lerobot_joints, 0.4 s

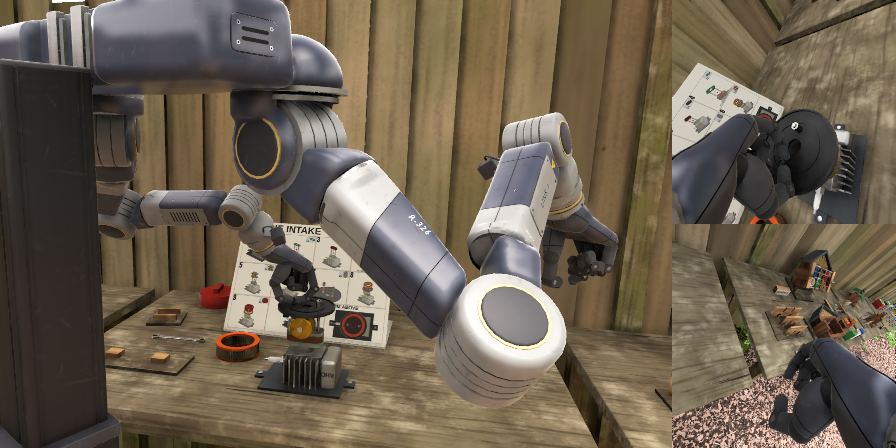R joints 87 61 -64 111 50 -89 25, 433 -430 311, 0 0 -100, 94 -34 0, 11, tips 17 29 107, 18 66 108, 6 44 74, -10 40 66, -21 39 59. L joints 53 54 -106 119 21 -73 56, 410 87 166, 0 0 -100, -96 29 0, 0, tips 16 -36 106, 23 -55 108, 7 -43 67, -10 -40 60, -21 -40 54. Torso joints 747. Base. Camera -352 -630 533, 77 62 -18, 63 -77 3
{"right_j1.pos": 86.7, "right_j2.pos": 60.6, "right_j3.pos": -63.7, "right_j4.pos": 110.6, "right_j5.pos": 49.8, "right_j6.pos": -89.3, "right_j7.pos": 25.1, "right_grip.pos": 11, "right_thumb_x.pos": 17.2, "right_thumb_y.pos": 28.7, "right_thumb_z.pos": 106.7, "right_index_x.pos": 17.6, "right_index_y.pos": 65.7, "right_index_z.pos": 107.9, "right_middle_x.pos": 6.1, "right_middle_y.pos": 43.5, "right_middle_z.pos": 74.1, "right_ring_x.pos": -9.8, "right_ring_y.pos": 40.2, "right_ring_z.pos": 65.9, "right_little_x.pos": -21.5, "right_little_y.pos": 38.9, "right_little_z.pos": 59.2, "left_j1.pos": 52.8, "left_j2.pos": 54.0, "left_j3.pos": -106.1, "left_j4.pos": 118.8, "left_j5.pos": 20.9, "left_j6.pos": -73.1, "left_j7.pos": 56.1, "left_grip.pos": 0, "left_thumb_x.pos": 15.9, "left_thumb_y.pos": -35.8, "left_thumb_z.pos": 105.9, "left_index_x.pos": 23.0, "left_index_y.pos": -55.1, "left_index_z.pos": 107.9, "left_middle_x.pos": 6.6, "left_middle_y.pos": -43.3, "left_middle_z.pos": 67.3, "left_ring_x.pos": -9.8, "left_ring_y.pos": -39.9, "left_ring_z.pos": 59.8, "left_little_x.pos": -21.2, "left_little_y.pos": -39.6, "left_little_z.pos": 54.1, "t1.pos": 746.9, "forward.pos": 0.0, "left.pos": 0.0, "turn_left.pos": 0.0}

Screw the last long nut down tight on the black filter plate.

{"right_j1.pos": 86.7, "right_j2.pos": 60.6, "right_j3.pos": -63.6, "right_j4.pos": 110.7, "right_j5.pos": 49.8, "right_j6.pos": -89.4, "right_j7.pos": 25.2, "right_grip.pos": 11, "right_thumb_x.pos": 16.5, "right_thumb_y.pos": 28.5, "right_thumb_z.pos": 106.7, "right_index_x.pos": 17.5, "right_index_y.pos": 65.4, "right_index_z.pos": 107.8, "right_middle_x.pos": 6.0, "right_middle_y.pos": 43.6, "right_middle_z.pos": 74.3, "right_ring_x.pos": -9.8, "right_ring_y.pos": 40.1, "right_ring_z.pos": 65.8, "right_little_x.pos": -21.0, "right_little_y.pos": 38.9, "right_little_z.pos": 58.7, "left_j1.pos": 54.0, "left_j2.pos": 75.5, "left_j3.pos": -111.1, "left_j4.pos": 110.2, "left_j5.pos": 65.2, "left_j6.pos": -39.1, "left_j7.pos": 5.5, "left_grip.pos": 0, "left_thumb_x.pos": 19.9, "left_thumb_y.pos": -46.8, "left_thumb_z.pos": 99.9, "left_index_x.pos": 20.5, "left_index_y.pos": -44.6, "left_index_z.pos": 100.8, "left_middle_x.pos": 6.6, "left_middle_y.pos": -43.3, "left_middle_z.pos": 64.3, "left_ring_x.pos": -9.8, "left_ring_y.pos": -40.9, "left_ring_z.pos": 56.8, "left_little_x.pos": -21.3, "left_little_y.pos": -40.6, "left_little_z.pos": 52.1, "t1.pos": 746.6, "forward.pos": -0.1, "left.pos": -0.1, "turn_left.pos": 0.0}
